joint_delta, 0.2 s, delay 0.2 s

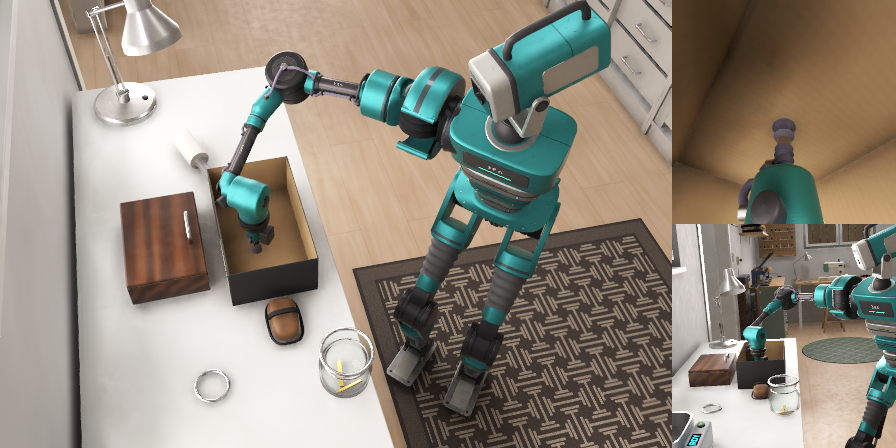R joints 115 85 -115 92 -91 64 -90, 351 -429 4, 0 1 -100, -99 -12 0, 0. Torso joints 402. Camera 1100 172 1269, -56 -30 -77, -51 86 3

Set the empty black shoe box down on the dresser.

R499499500500500499506540
